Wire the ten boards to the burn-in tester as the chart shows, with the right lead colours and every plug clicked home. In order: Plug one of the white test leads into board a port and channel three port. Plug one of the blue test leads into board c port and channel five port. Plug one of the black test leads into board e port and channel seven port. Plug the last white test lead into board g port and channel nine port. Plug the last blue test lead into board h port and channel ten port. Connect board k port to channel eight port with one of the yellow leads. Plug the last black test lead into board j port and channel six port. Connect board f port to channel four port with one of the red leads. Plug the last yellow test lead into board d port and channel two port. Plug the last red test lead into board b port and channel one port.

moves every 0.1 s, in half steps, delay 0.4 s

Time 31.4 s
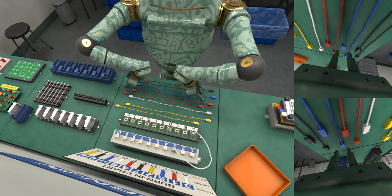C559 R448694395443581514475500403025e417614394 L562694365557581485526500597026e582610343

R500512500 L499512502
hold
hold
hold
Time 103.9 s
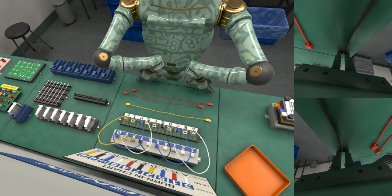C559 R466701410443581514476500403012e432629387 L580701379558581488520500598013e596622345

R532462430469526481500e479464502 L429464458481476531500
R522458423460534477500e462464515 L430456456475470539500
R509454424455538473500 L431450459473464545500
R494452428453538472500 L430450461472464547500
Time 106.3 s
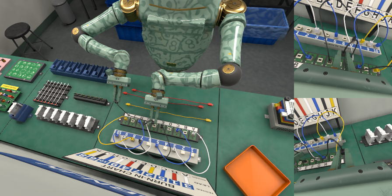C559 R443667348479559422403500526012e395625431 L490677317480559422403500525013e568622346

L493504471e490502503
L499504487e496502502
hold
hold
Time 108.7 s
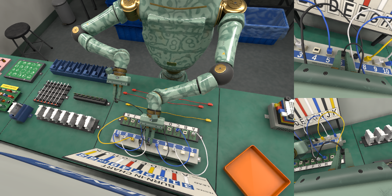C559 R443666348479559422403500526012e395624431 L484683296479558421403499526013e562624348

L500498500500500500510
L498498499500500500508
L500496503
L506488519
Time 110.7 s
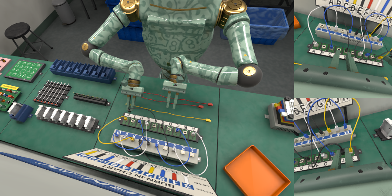C559 R461683338479559422403499526012e409638413 L515670335478558421403499526021e588622344

hold
hold
hold
R499506502
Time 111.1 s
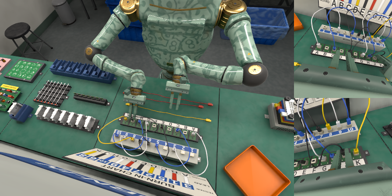C559 R461689332479559422403500526012e411640410 L517670334479558421403499526021e590621344

R499512502501500498500
R500516500
R500516500
R499520502
R499524504503500500500
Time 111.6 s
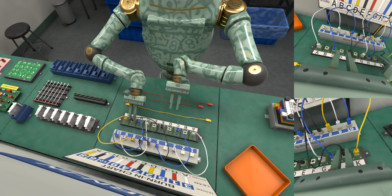C559 R461690332479559422403500526012e411640411 L517670334479558421403499525021e590621344

R499532504508500499500
R500536507511500498500
R500538507
hold
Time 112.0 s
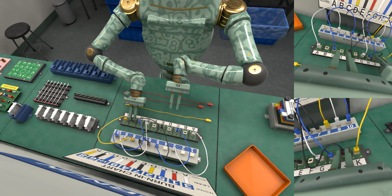C559 R461693332479558421403500526012e412642411 L517670334479558421403499525021e590621344

hold
hold
R499518504507500497500
R500502503501500498500e497494498
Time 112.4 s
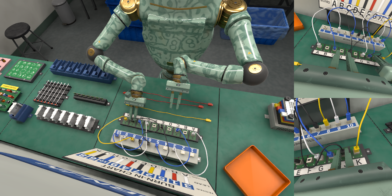C559 R461694332479558421403499526012e413642411 L517670334479557421403499525021e590621344

R502498501
R500498500501500498510
R502498501500500500508
hold
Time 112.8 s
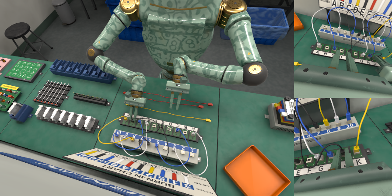C559 R461694332479557421403499526012e412642411 L517670334479558421403499525021e590621344

hold
R499496504 L503500502
R502486521 L513500506503504495500
R507474539 L525500513506512487500
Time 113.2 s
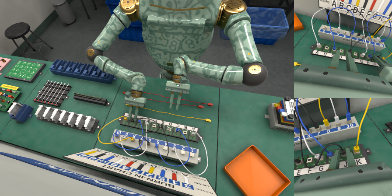C559 R461694332479558421403499526020e412642411 L517670334479558421403499525021e590621344

R504468549503496502500 L536502518514522473500
R501468554510490507500 L541504519522530462500
R497472554524480514500e473462511 L542504517525534457500
R493476551537472521500e472446502 L542504517525534457500
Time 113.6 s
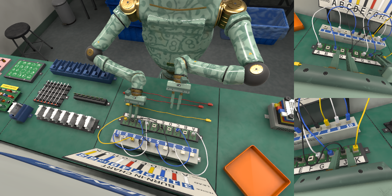C559 R461691337479558421403500526020e411642413 L520670335478560423404503529021e593619344

R490480549542468524500e476442500 L542506517524532458500
R487480550545464527505 L541508519523532460505
R483482552547464528500 L542510520521532459500
R481484552545464527500 L542512520521532459500
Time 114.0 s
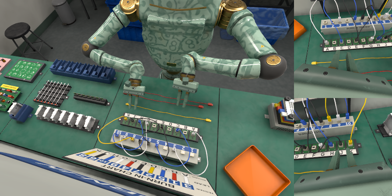C559 R461685347483566427402490514020e406638416 L527671339482576438416521550021e600612344

R478486553546464525500 L542514517523532460500
R475488553548464526500 L542516517523532460500
R474492550547464528500 L539516518521530459500
R474496548547464528500 L539518518521530459500
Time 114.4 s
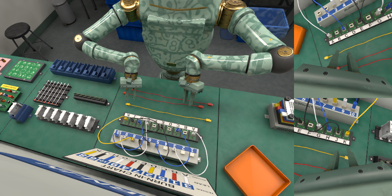C559 R457681359484585450407470478025e401623416 L538673343496590457443533575026e606603345

R476502544547464528500 L537520516523532460500
R479506541547464528500 L536522515522532462500
R482512536547464528500 L534524514523532460500
R485518531545464527500 L530526513521530459500
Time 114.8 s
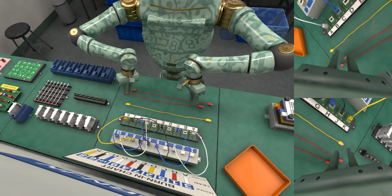C559 R452679370477594476424467443025e400615414 L546677347516595472473531591026e604601345

R488524528545466527500 L525528513520530460500
R488528524545466527500 L522532510521530463500
R492538519540470523500 L520538509517524468500
R494546515530478516500 L516542509512518476500
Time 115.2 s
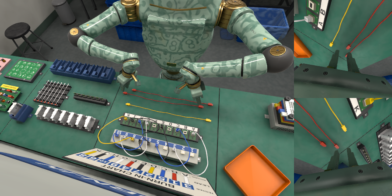C559 R448681377463593497446476419025e403612409 L553681350535592481500520598026e599601344

R496544509516488509500 L508538506506510487500
R498534506505494503500 L505530503502504497500
R500518503 L502516501
R502506501
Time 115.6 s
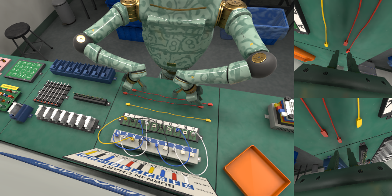C559 R446688382446583514470496405025e412614399 L558689352554583485522503597026e588606342

hold
hold
R499510502500502500494 L502508501500498500494
R497520500500504500500 L504518501
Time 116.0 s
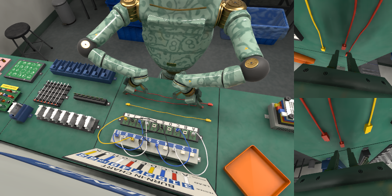C559 R445694383443581515474500403025e415619397 L558695352557581485526500597026e585611342

R499526502 L504524501
R500524500 L503524500
R502518501 L500520500
R500512500 L499512502
hold
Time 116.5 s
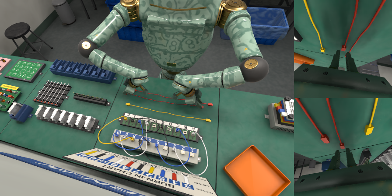C559 R445697383443581516473500404019e415622397 L559697352557581485525500597020e586614343

hold
hold
R502500501500500500480 L502500501500500500480
hold
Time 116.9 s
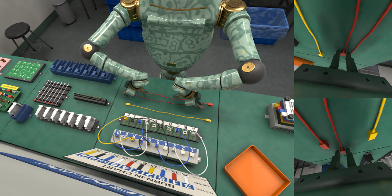C559 R445701383444581516473500404019e416624397 L559701352557581485525500597020e585616343

hold
R500498500
R504486498498502499500 L496486502499498502500
R510466497493506495500 L489466502497494505500e507478497
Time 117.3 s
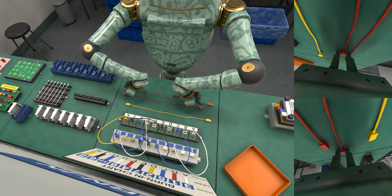C559 R445701383444581516473500404012e416624397 L559701352557581485525500597013e585616343

R516446491482514490500e481466509 L480446498490486518500
R521432483467526482500e468460524 L472434495482474533500
R523428477457536475500e459460537 L467432492475464543500
R520438475455538473500 L466442489472462547500
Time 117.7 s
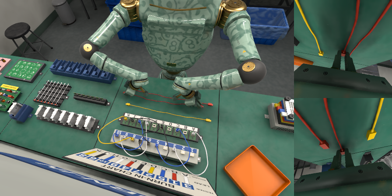C559 R446699382444582516471499404012e416623397 L558699352556581485524501597013e585615343

R517448473452538474500 L464454485472462547500
R517454468452538474500 L460460480474462548500
R518460467453538472500 L458466476474462548500
R519466462453538472500 L455472473473462549500
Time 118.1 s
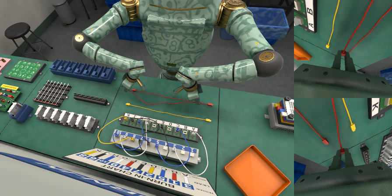C559 R450685378459591503451481415012e409615402 L552686351537591482501519598013e593606343

R519474459452538474500 L452480474472462547500
R519480455452538474500 L450486470472462547500
R519484452451536473500 L446494465471462548500
R519488452451536473500 L446498465473462549500
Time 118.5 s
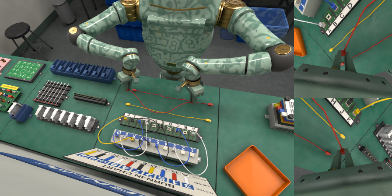C559 R454676371476595479424468443012e403612410 L543677346511595469464532587013e602602345

R517492455452538471500 L448500466473462549500
R516496460453538472500 L452502464471462548500
R516496463452538474500 L453504462471462548500
R515496464452538474500 L454504461471462548500
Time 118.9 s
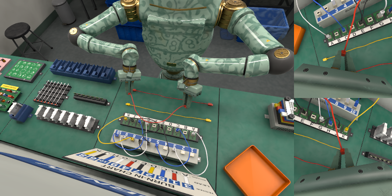C559 R459672360484584448405472484012e401617415 L531675338488585448426528561013e602607344

R515496461460530480500 L450504446476470537500
R513496458478516490500 L445506422486484520500e460520499
R509498460 L446508399494494508500e462492495
R501498471 L457506387e469482495
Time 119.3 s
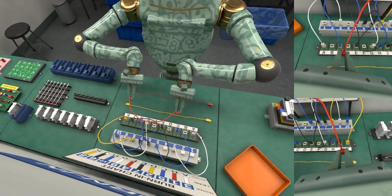C559 R462671351482565427402493519012e404628414 L520676329480565427406507533013e596619344

R499498484 L470504393e475484497
R497500493 L477502411e477490498
L482502431e480494498
R500500500 L487502449
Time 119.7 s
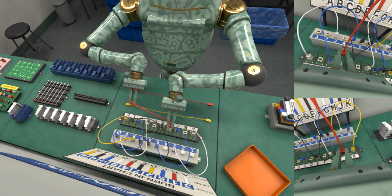C559 R464670343479559422403500526012e407632410 L510677312480559422403499525013e589621344

L493502468
L499500487
hold
hold
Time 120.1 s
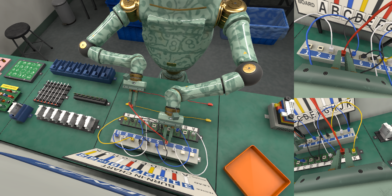C559 R463670342479559422403500526012e407631410 L506678294479558422403499525013e584619343

hold
hold
hold
L502498501
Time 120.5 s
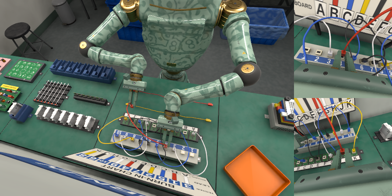C559 R464670342479559422403500526012e407631410 L505678291479558422403500525013e583619343

hold
hold
hold
hold
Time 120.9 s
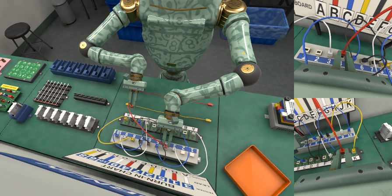C559 R463670342479559422403500526012e407631410 L505678291479559422403500525013e583619343

L499506502
L497514500501500498500
L499518502
L499518502
L500520503
L502526501503500500500
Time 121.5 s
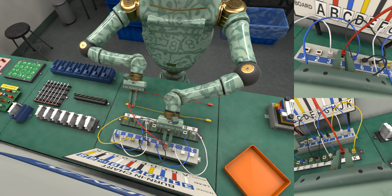C559 R463670342479559422403500526012e407631410 L505679291479559422403500525013e583619343

L503538502508500499500
L505540503511500498500e493506503
L506542502
hold
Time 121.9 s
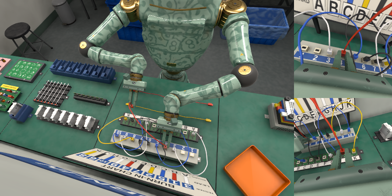C559 R464670342479559422403500526012e407631410 L505682291480558421403500525013e582622344

R499502494500500500500
hold
L505540503
L503520502507500497500
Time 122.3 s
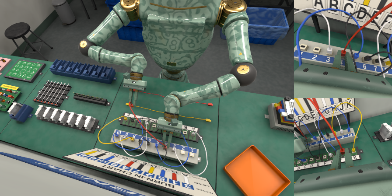C559 R464670343479559422403500526012e407631410 L505683291479558421403500526013e581622344

L502502501501500498500
L502498501500500500500
L502496501500500500510
L502496501500500500508
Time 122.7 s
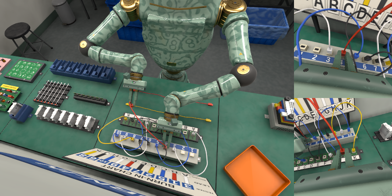C559 R464670343479559422403500526012e407631410 L505683291479558421403500526013e581622344

L502496504
L507490522
L513480548e521490498
L521476578e528490498
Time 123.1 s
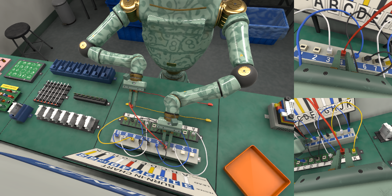C559 R463670342479559422403500526012e407631410 L505683291479558421403500526023e582622344

L529476601e532498500
L533482611e528510502
R506502499 L536486613e524518504
R521506495 L550488606e533520506
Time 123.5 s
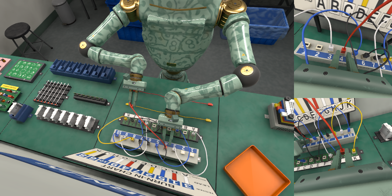C559 R463670342479559422403500526012e407631410 L507680299479558421403500526021e586621344

R540510491 L567484589e546516508
R567520484 L589482550e575498511
R592528474 L607480511e606476520
R600540462 L612478483e620460530
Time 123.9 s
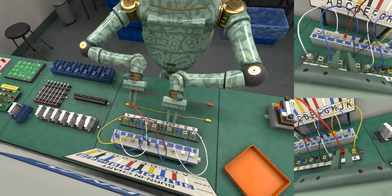C559 R464670342479559422403500526012e408631409 L513677320479558421403500526021e591623344

R591548457 L602482473e617458538
R561552455 L570486476e584470534
R529548455 L540492484e547482523
R508538461 L517496493
